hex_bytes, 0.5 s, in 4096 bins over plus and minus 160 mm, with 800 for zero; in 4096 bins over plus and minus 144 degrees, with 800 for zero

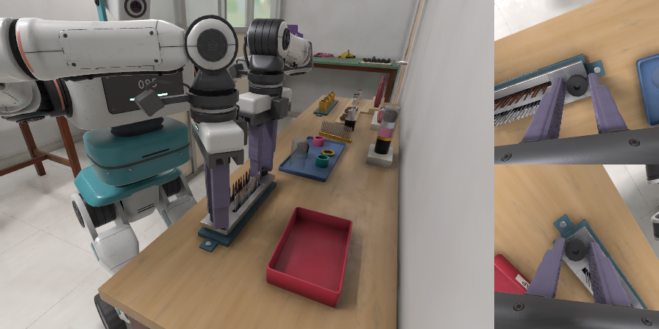R -44 279 369, 0 100 0, -33 0 94, 33. L 36 278 529, 0 100 0, 62 0 79, 33. Base. Camera 326, 1 45 89, 100 -2 0

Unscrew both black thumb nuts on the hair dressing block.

8018028017FF800714FFF8008008008007FF719FFF800800800
